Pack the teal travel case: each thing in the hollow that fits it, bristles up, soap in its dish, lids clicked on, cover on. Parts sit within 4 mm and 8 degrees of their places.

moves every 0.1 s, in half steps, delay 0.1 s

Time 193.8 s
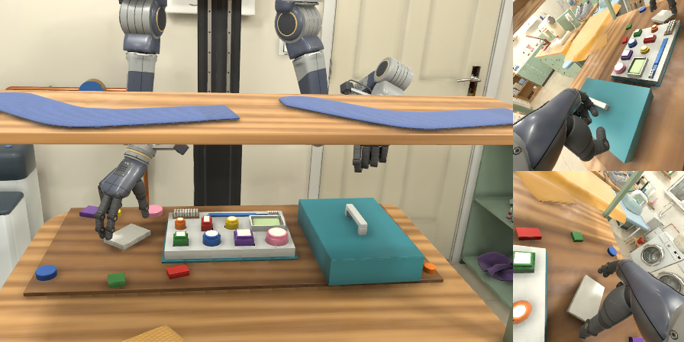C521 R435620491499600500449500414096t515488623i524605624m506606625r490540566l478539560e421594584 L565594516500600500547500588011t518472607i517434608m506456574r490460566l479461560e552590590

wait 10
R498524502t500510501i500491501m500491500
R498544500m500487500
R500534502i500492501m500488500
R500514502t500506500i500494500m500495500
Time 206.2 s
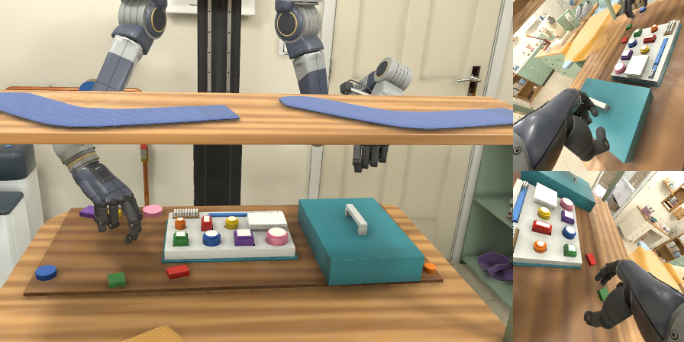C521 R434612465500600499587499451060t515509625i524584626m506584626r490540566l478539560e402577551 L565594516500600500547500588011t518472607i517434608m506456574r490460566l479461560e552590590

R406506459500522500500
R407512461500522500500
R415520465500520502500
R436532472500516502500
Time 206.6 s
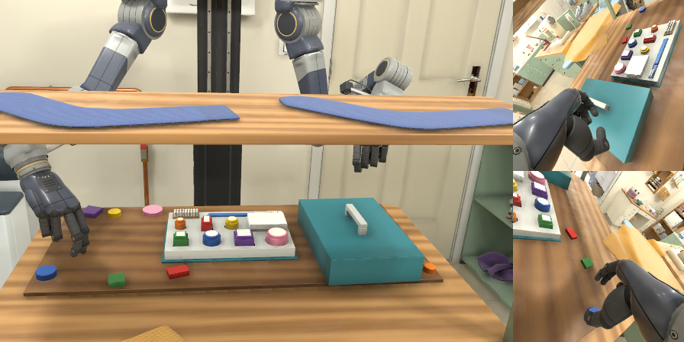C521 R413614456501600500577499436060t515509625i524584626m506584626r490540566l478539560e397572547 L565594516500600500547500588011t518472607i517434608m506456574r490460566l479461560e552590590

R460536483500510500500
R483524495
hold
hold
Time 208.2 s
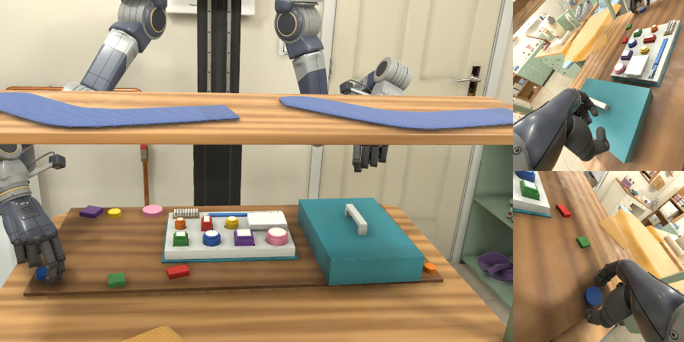C521 R406626453500600500573500432046t515516625i524578626m506577626r490540566l478539560e397568543 L565594516500600500547500588011t518472607i517434608m506456574r490460566l479461560e552590590

Rt500508500i500494500m500495500
R501504504t500504500i500496500m500496500
Rt500505500
Rt500505499i500497499m500497499
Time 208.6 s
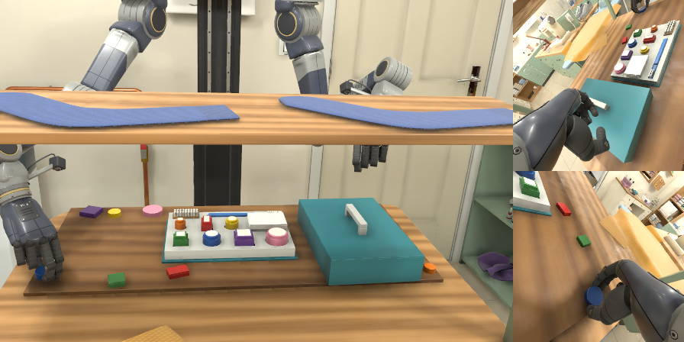C521 R405626453500600500573500432034t515520625i524569626m506569626r490540566l478539560e398568543 L565594516500600500547500588011t518472607i517434608m506456574r490460566l479461560e552590590

Rt501515497i499493499m500494498r500501498l501500498
R501498504t501522494i499490497m500491496r500500497
R505482505t501519495i499492498m500493497l501500497
R511464506498502500500t501514497m500493498r500500497
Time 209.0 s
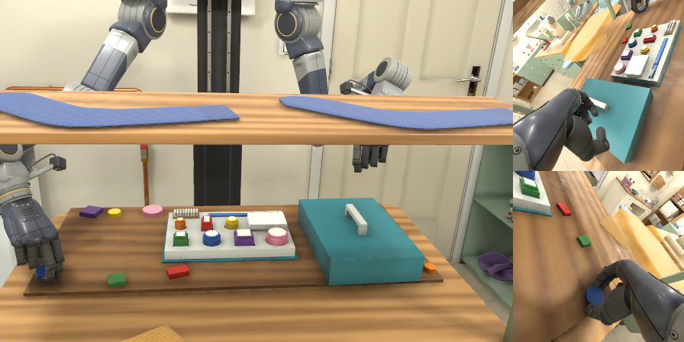C521 R406626453500600500573500432030t515522624i524568625m506567625r490540564l479539558e398568543 L565594516500600500547500588011t518472607i517434608m506456574r490460566l479461560e552590590

R528452513498506500500t501510498i499494499m500495499r500500497l501500497
R551452523500508500500t501512498i499493499m500494499r500500497e502524525
R572458529500508500500r500500497l500500498
R588468532500510500500r500500497l500500498
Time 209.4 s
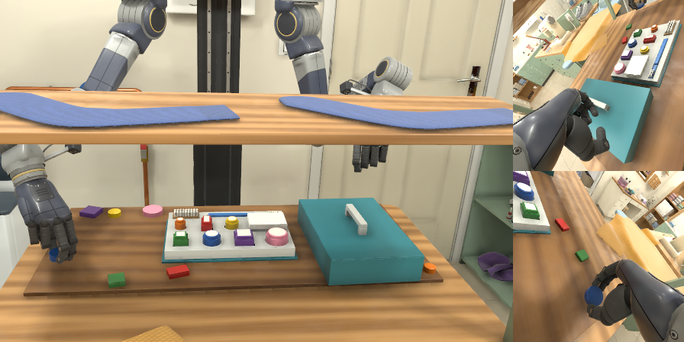C521 R414616456500600499570500429031t515522624i524568626m506567625r490540561l479539555e398573548 L565594516500600500547500588011t518472607i517434608m506456574r490460566l479461560e552590590

R597482535502512500500t501511498i499494498l500500498
R599490536502514500500t501510498m500496498r500501498l500501498
R599494536500514500500t501509499i499496499
R599496538500512500500t501508499
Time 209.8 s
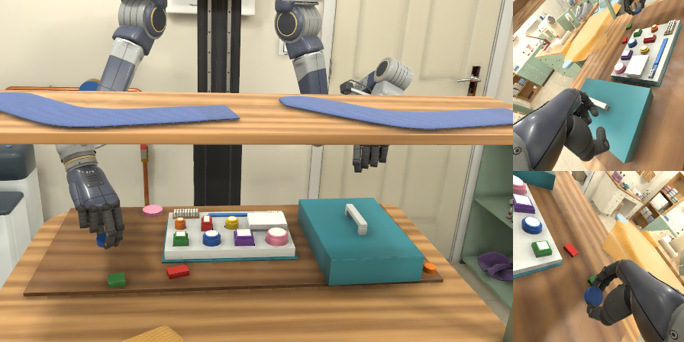C521 R435612463500600500563500422031t515521624i524568625m507567625r490540558l479540552e404580554 L565594516500600500547500588011t518472607i517434608m506456574r490460566l479461560e552590590

R599498538500512498500t501511498i499495499r499502499l500501499
R599500538500512498500i499494499m499495499
R599500538500512500500l500501499
R597500535500514500500r500501499e526506501
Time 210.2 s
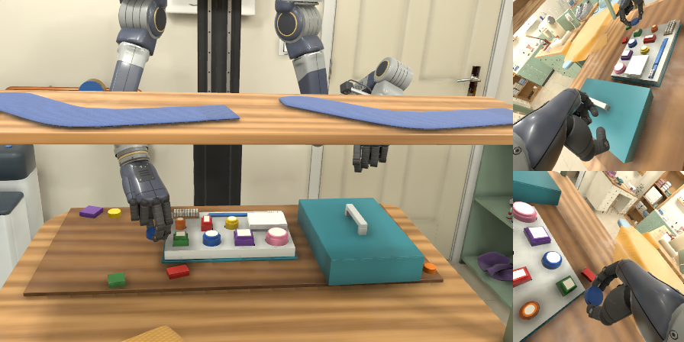C521 R458612471500600500555500417031t515521624i524568626m506567625r490542557l478541551e411585559 L565594516500600500547500588011t518472607i517434608m506456574r490460566l479461560e552590590

R591500534500512500500
R582498531500510500500t501510499
R567498526500510500500t501509499i500495499m501496499
R549498521500508500500
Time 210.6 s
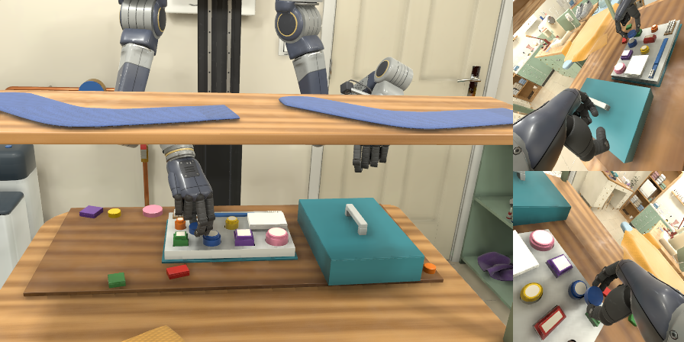C521 R477612478500600500547500412031t515521625i524568626m506567625r490543556l478541551e417586558 L565594516500600500547500588011t518472607i517434608m506456574r490460566l479461560e552590590

R526498513t500508499i500496499m500497499r500500501l501500501
Rt500506499i499497499m500498499r500499502l501499502
Rt500505499r500499503l501499503
R498500502r500499503l500499503
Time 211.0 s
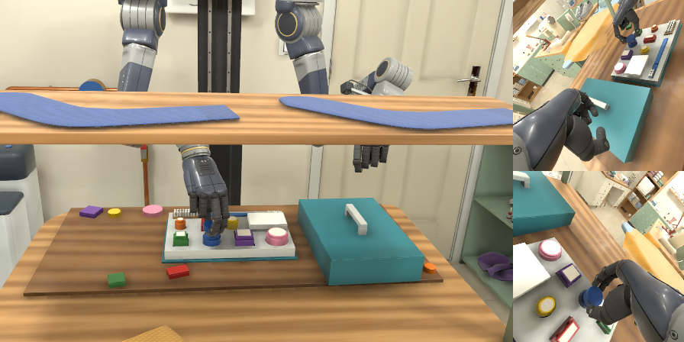C521 R482612480499600500545500411032t515521625i524568626m506567626r490542558l479541552e420586558 L566594516500600500547500588011t518472607i517434608m506456574r490460566l479461560e552590590

Rr500499503
Rt501509498i500496499m500497499
Rt501511498i500495499m500496499r500500499l500500499
R498500502t501512498i499494499m500495499r500501497l500501498
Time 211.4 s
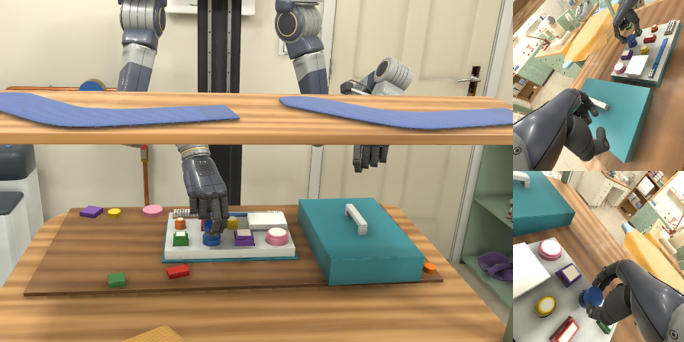C521 R482612479500600500545500411032t515521624i524568625m506567625r490541561l478540555e420586558 L565594516500600500547500588011t518472607i517434608m506456574r490460566l479461560e552590590

Rt501512498m500494498
Rr500501497l501501498
R498498502t501511498l500501498
Rt501510498m500495498
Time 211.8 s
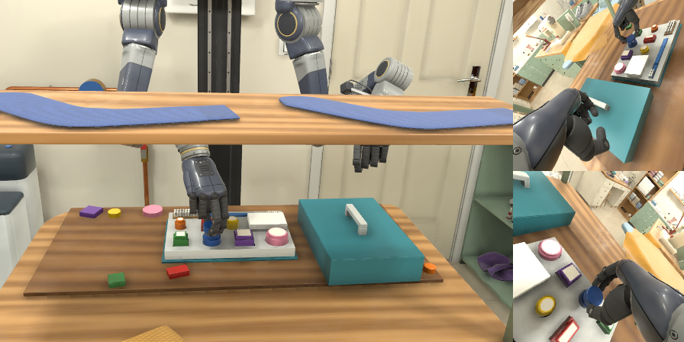C521 R482613479500600500545500411031t515521624i524568626m507567625r490542557l478541552e420586558 L565594516500600500547500588011t518472607i517434608m506456574r490460566l479461560e552590590

R498502502498500500500t501515497i499492498m499493498
R498508500t501522495i499489497m499490497
R498512500t501523494i499488496m499490496
R498514500m500490496r499501499
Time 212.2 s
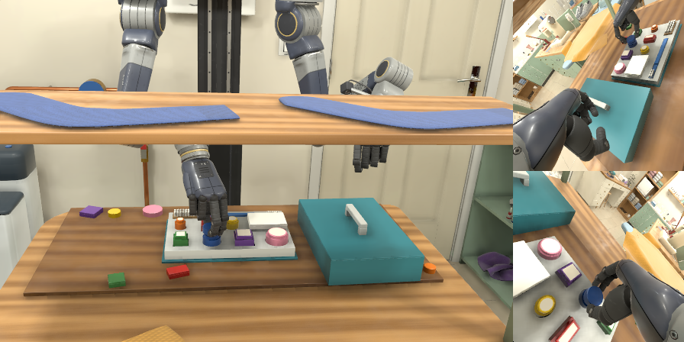C521 R482614479500600500545500411030t515522624i524567626m506567625r490542556l478542551e420586558 L565594516500600500547500588011t518472607i517434608m506456574r490460566l479461560e552590590

R498516502i498489497
R497516504
R500514502
R500518502
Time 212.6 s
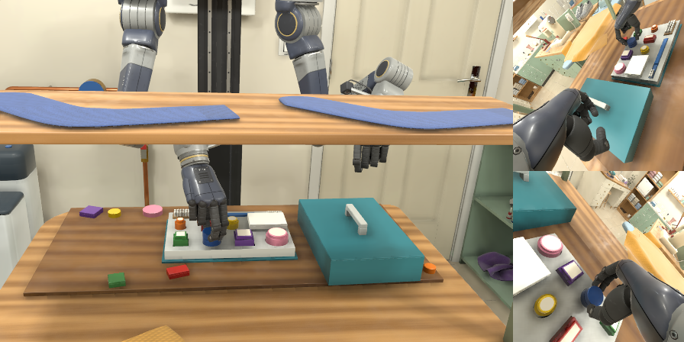C521 R482616479500600499545499411030t515522624i524567625m506566625r489543556l478542551e420587559 L565594516500600500547500588011t518472607i517434608m506456574r490460566l479461560e552590590

R497520504
R497518504
Rt503524494i498489497
hold
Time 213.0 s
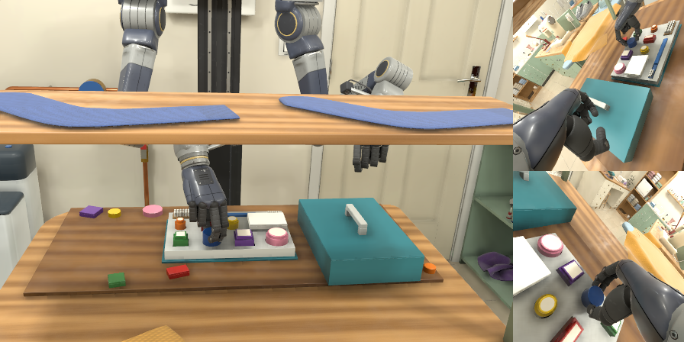C521 R482617479500600499545499411030t515521624i524566625m506566624r489543556l478542551e420587560 L565594516500600500547500588011t518472607i517434608m506456574r490460566l479461560e552590590

R497516504t503525493
R497508504
R497492504
R497486504
hold
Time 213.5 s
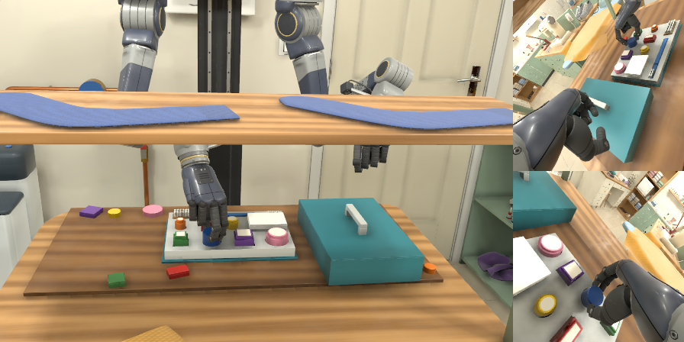C521 R482616479500600500545500411030t515522624i524567625m506567625r489543556l478542551e420587559 L565594516500600500547500588011t518472607i517434608m506456574r490460566l479461560e552590590

hold
Rt502523495
hold
Rt502522495
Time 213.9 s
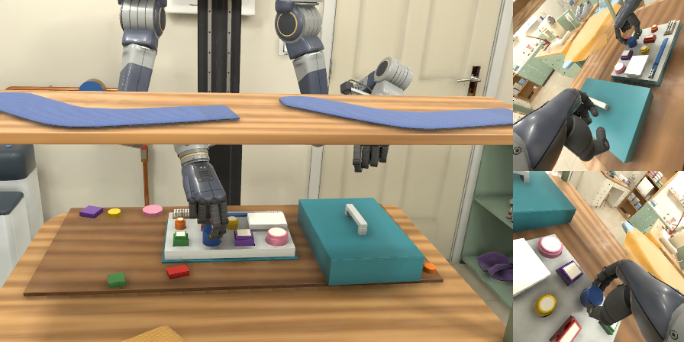C521 R482615479500600499545500411030t515522624i524567625m506567625r489543556l478542551e420586559 L565594516500600500547500588011t518472607i517434608m506456574r490460566l479461560e552590590

Rt502516496i499492498m500493498
R498504500t501506499i500497499m500498499
R498510502t500499500i500501500m500501500
Rt500498500i500502500m500502500
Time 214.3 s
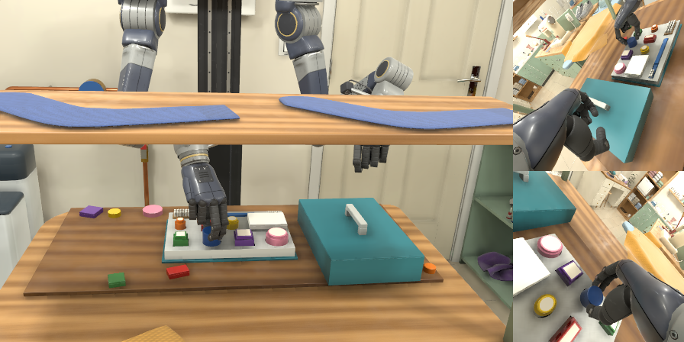C521 R482616479500600500545500411031t515521625i524568625m506567625r489543556l478542551e420586559 L565594516500600500547500588011t518472607i517434608m506456574r490460566l479461560e552590590

R500500502498500500500t500497500i500503500m500503500
R500494502t500496500i500504500m500504500
R496486499t500491499i500511500m500511500r500498504l501498503
R480476486500502500500t500494500m500510500r500499503l500499503
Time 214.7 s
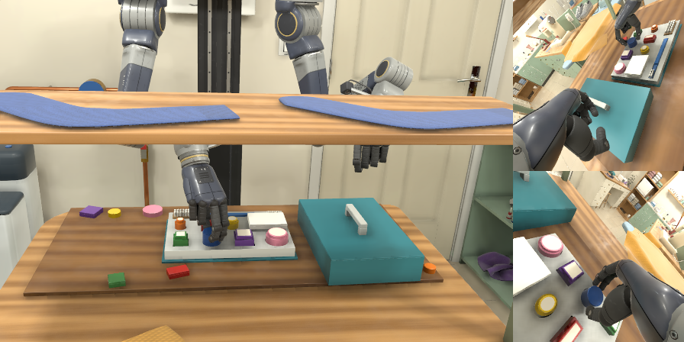C521 R482616479500600499545499411039t515517625i524572625m506571625r489543556l478542551e420587560 L565594516500600500547500588011t518472607i517434608m506456574r490460566l479461560e552590590

R460472473500504500500t500497500r501498507l500499504
R440478459500506500500r500500504l500499502
R424486448500506500500t500501500r500500504l501498504
R418494445500506500500r500500502e474482475
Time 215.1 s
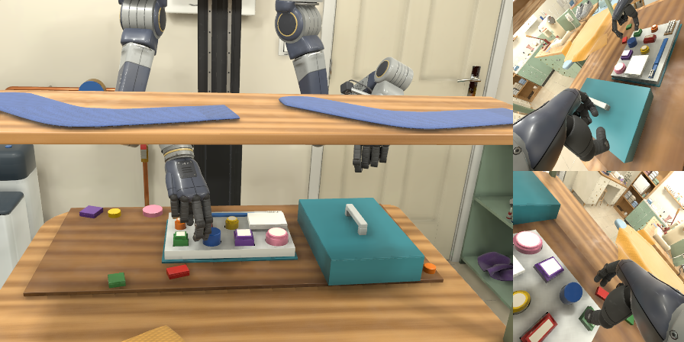C521 R472611472500600499542499409053t515512625i524580625m506580625r490541562l478540555e418585557 L566594516500600500547500588011t518472607i517434608m506456574r490460566l479461560e552590590

R417496443500506500500r500500502l501499503
R419500443500508500500r500500502
R421506443500508498500r500500502l501500502
R424516446500506500500r500499501
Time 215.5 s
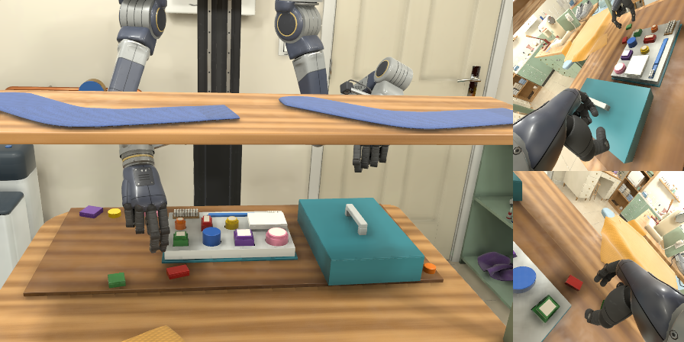C521 R454611459500600500537500407052t515513625i524580625m506580625r490541565l479539559e413581552 L565594516500600500547500588011t518472607i517434608m506456574r490460566l479461560e552590590

R429524451500506500500r500499501
R449534467
R469538482498502500500
R487526494
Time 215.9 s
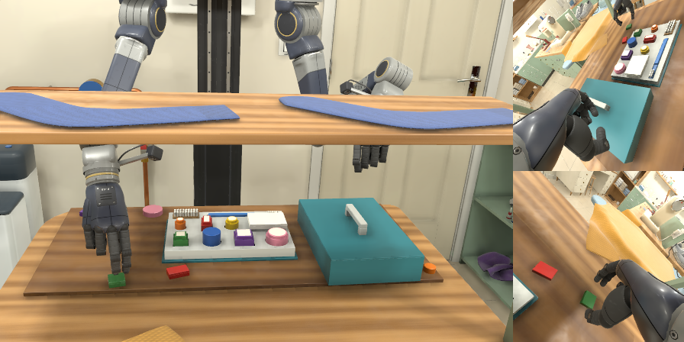C521 R441618449500600500534500406052t515513625i524580625m506580625r490540566l479539560e410577547 L565594516500600500547500588011t518472607i517434608m506456574r490460566l479461560e552590590

hold
hold
hold
R500524502t500504500i500496500m500496500
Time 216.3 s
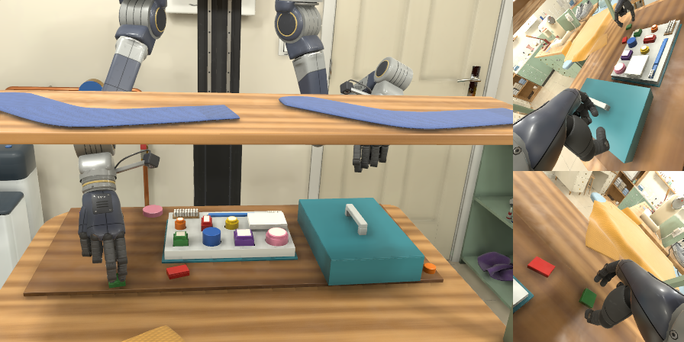C521 R440620449500600500534500406052t515513625i524580625m506580625r490540566l479539560e410577548 L565594516500600500547500588011t518472607i517434608m506456574r490460566l479461560e552590590

R500544502t500512500i500488500m500488500
R502534502t500512500i500488500
R500512502t500511500i500488500m500489500
Rt500504500i500494500m500495500
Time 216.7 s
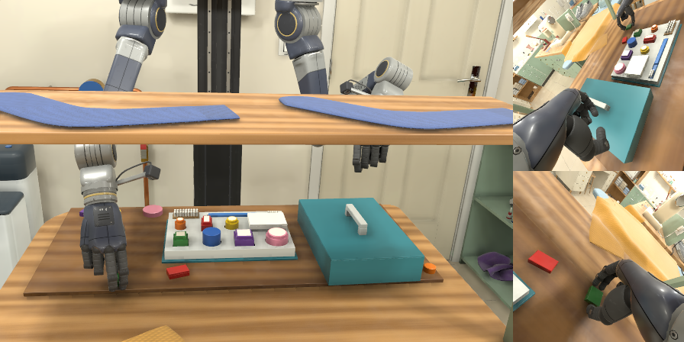C521 R440626448500600500534500406033t515521625i524569626m506569625r490540566l479539560e411578548 L565594516500600500547500588011t518472607i517434608m506456574r490460566l479461560e552590590

Rt500505500m500497500
Rt500502499
Rt501513497i499494498m500495498r500500499l500501499
R500504502t502522494i498490497m500491497r500500497l500500497
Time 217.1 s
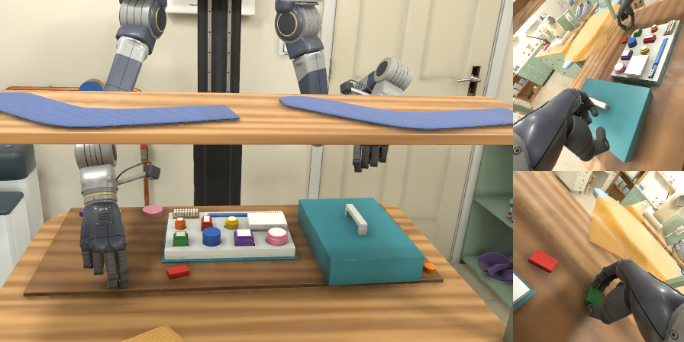C521 R440626449500600500534500406029t515522625i524565626m506566625r490540566l479539560e411578548 L565594516500600500547500588011t518472607i517434608m506456574r490460566l479461560e552590590

R500500502t502523494i498490497m500491497
R501484504t502522494r500500497l501500497
R505466507i499489497m499491496r500500497l501501497
R511452516500504500500t501520495i499490497
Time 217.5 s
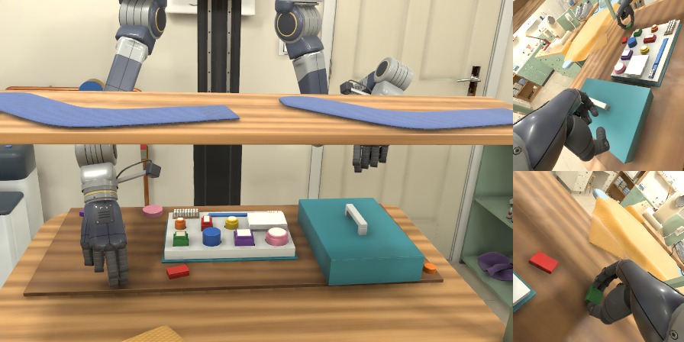C521 R441624449500600500534500406025t515525624i523565625m507565625r490540563l479539556e411578548 L565594516500600500547500588011t518472607i517434608m506456574r490460566l479461560e552590590

R521446530500506500500t501519495r500500497l500500498
R538454547500510500500t501518495m500492497r500500497l500500498
R552468562500512500500t501517496i499491498m500493498l500500498
R561482570500514500500i499492498r500501497l500501498e514524533
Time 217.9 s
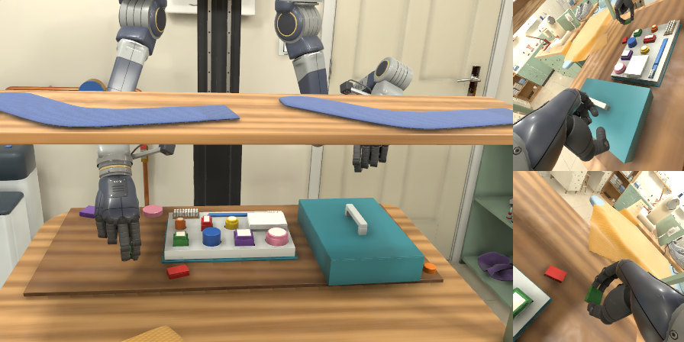C521 R449613458500600499527499404025t515524624i524564625m506564625r490540559l479540553e413582554 L565594516500600500547500588011t518472607i517434608m506456574r490460566l479461560e552590590

R562492572502514500500t501516496
R559498569502514500500t501515497l500501499
R552500562500512500500t501514497i499493498m500494497r500501499l500501499
R542500550500510500500t501513497
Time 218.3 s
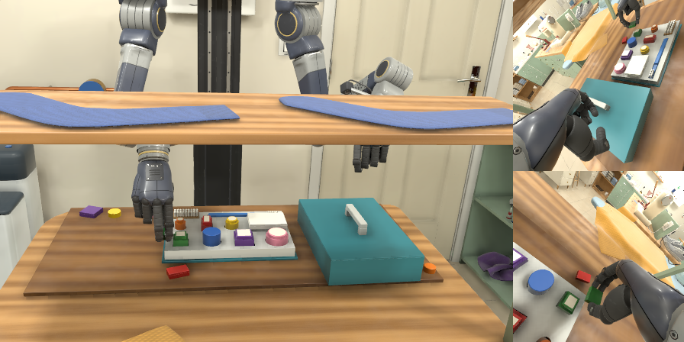C521 R460612471500600499518499402025t515524624i524564626m506565625r490541557l479541552e416586560 L565594516500600500547500588011t518472607i517434608m506456574r490460566l479461560e552590590

R530498538502508500500t501513497i499494498m500495498r500501499l500501499
R517498521t501512497r499501499
R505500507500500500500t501513497
Ri499493498m499494498r499501499
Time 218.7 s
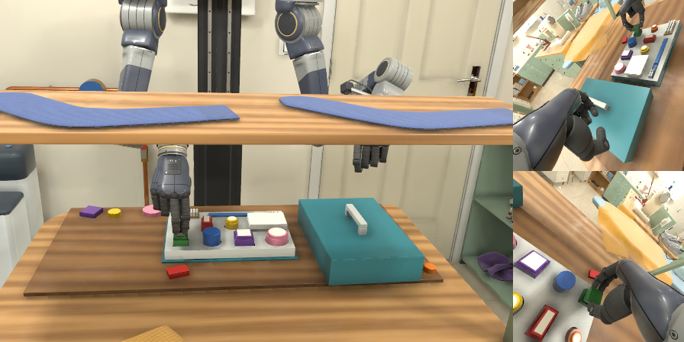C521 R466612478500600500513500401025t515524624i524564625m507565625r490542556l478542551e419588563 L565594516500600500547500588011t518472607i517434608m506456574r490460566l479461560e552590590

Rt501515497m499493498
Rt501518495i499491497m499492497r500501500
R500504500500502502500t503528491i498486496m500487495
R500512498
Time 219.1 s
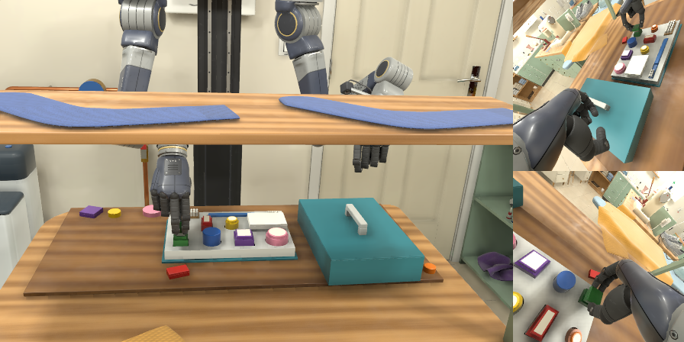C521 R466613478500600500513500401025t515524624i524564625m506565625r490543556l478542551e419588563 L565594516500600500547500588011t518472607i517434608m506456574r490460566l479461560e552590590

R500516498500502502500t503528491i498485496
R500516500i498486495
R500514502t503526492
R497514504t503525493i498488496m499488496
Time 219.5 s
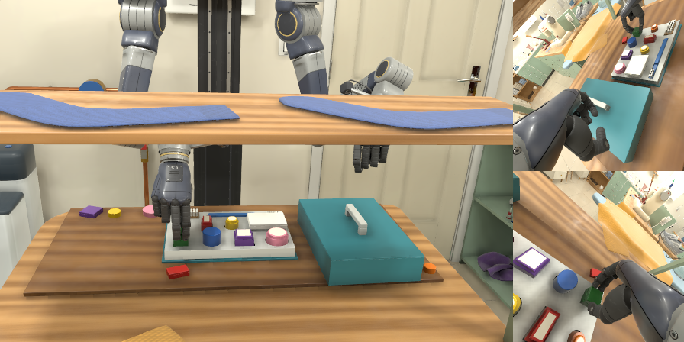C521 R466616477498600499512500401024t514524624i524563625m507564625r490543556l478542551e419589564 L565594516500600500547500588011t518472607i517434608m506456574r490460566l479461560e552590590

R497518504t503524493i498489497m499490496
R497524504t503522494i499490497
Rt503521494m499491496
R497522504
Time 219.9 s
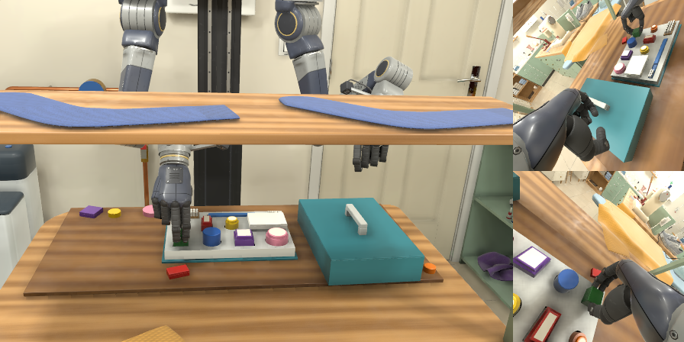C521 R466617477499600498512498401024t514524624i524563625m506564625r490543556l478542551e419589564 L565594517500600500547500588011t518472607i517434608m506456574r490460566l479461560e552590590

Rt503523493
Rt503527491i498488496m500490496
R497514506t503531490i497487496m500488496
R497500506t503532489i497486495
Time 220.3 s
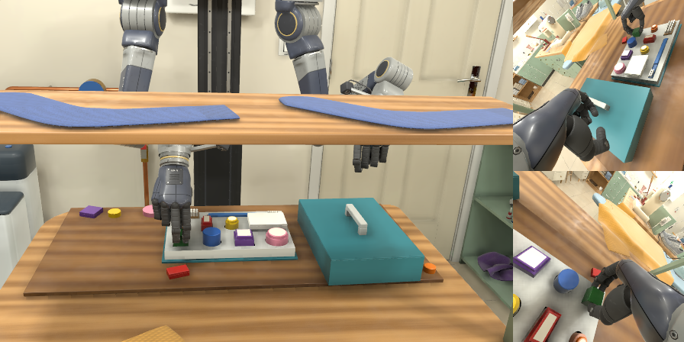C521 R466617477499600499512499401024t515524624i524563625m506563624r490543556l478542551e419589564 L565594516500600500547500588011t518472607i517434608m506456574r490460566l479461560e552590590

R497486504m499487495
R497486504t503530490
R499490504t503523493i499489496m499489496
Rt503523494i499489497m499490496
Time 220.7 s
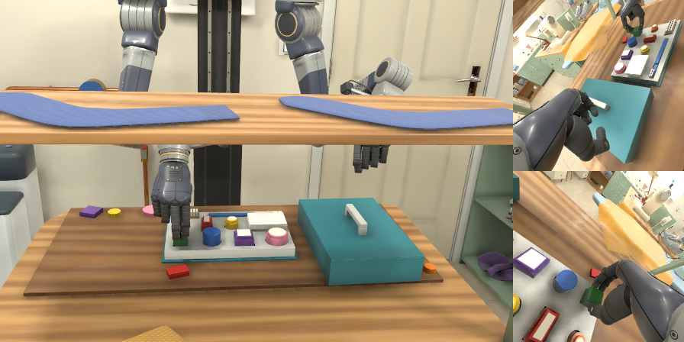C521 R466616477498600500512500401024t514524624i523563625m506564625r490543556l478542551e419589564 L565594516500600500547500588011t518472607i517434608m506456574r490460566l479461560e552590590

Rt503522494i499490497
Rt502521494m500491496
Rt501516497i499492498m500493498
R498506502t500505499i500497499m500498499
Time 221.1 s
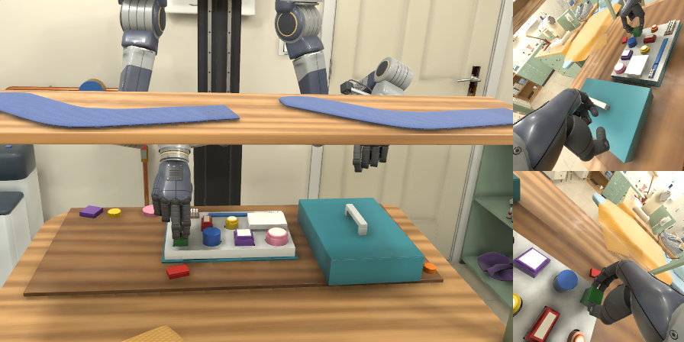C521 R466615477498600500512500401025t515524624i524564625m506564625r490543556l478542551e419589564 L565594516500600500547500588011t518472607i517434608m506456574r490460566l479461560e552590590

R498510502t500499500i500501500m500501500
R498508502t500498500i500502500m500502500
R500500502t500497500i500503500m500503500
R500494502t500497500i500504500m500504500
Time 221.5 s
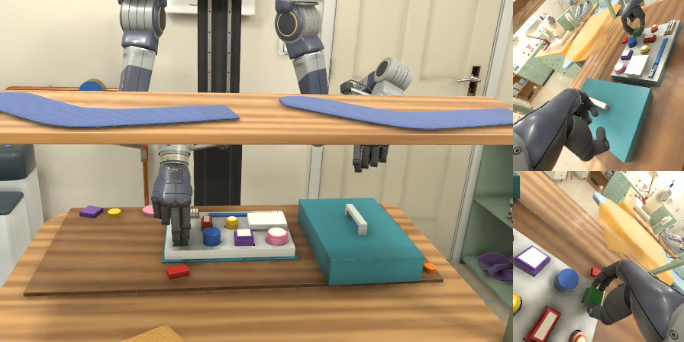C521 R466617477498600500512500401030t515521625i524566625m506566625r490543556l478542551e419589564 L565594516500600500547500588011t518472607i517434608m506456574r490460566l479461560e552590590

R495484503t500491499i500513500m500512500r500498503l500498504
R479474513500504500500t500487500i499518500m500517501r500498506l500499503
R461468528500508498500r500499504l501498506
R439474544500510498500m500508500r500500503
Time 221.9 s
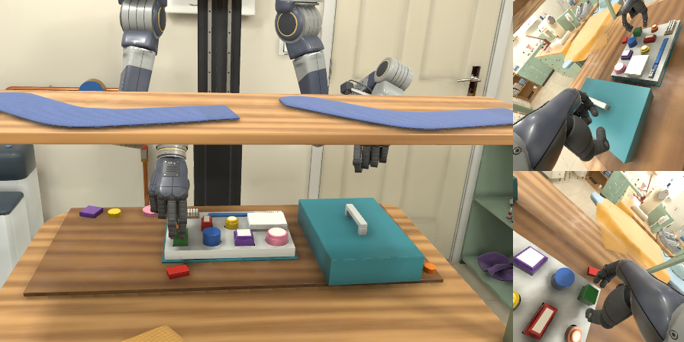C521 R464613479498600500510500400053t514512624i524580626m506580625r490541560l478540554e419589565 L566594516500600500547500588011t518472607i517434608m506456574r490460566l479461560e552590590

R424482554500512500500t501498500r500500502l500500503
R417488558500514500500m500501500l500500502
R416494560502514500500m500501500r500500502l500500502
R417498558502514500500r500500502l501499502
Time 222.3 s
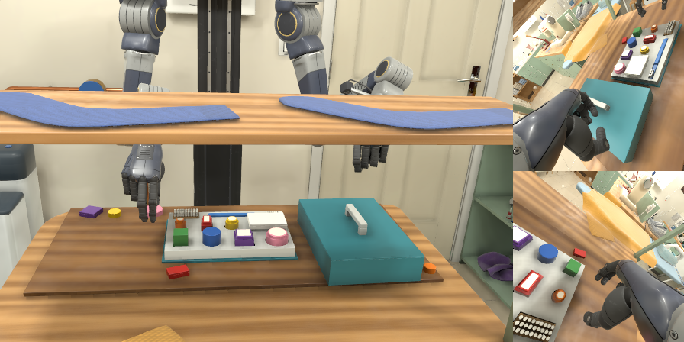C521 R447609491499600499500499400062t515508625i523585625m506585625r490541563l478540558e418593578 L565594516500600500547500588011t518472607i517434608m506456574r490460566l479461560e552590590

R417500558500514500500r500500502
R416502560500514500500r500500502
R416502560500516500500
R417506558502516500500r500499501
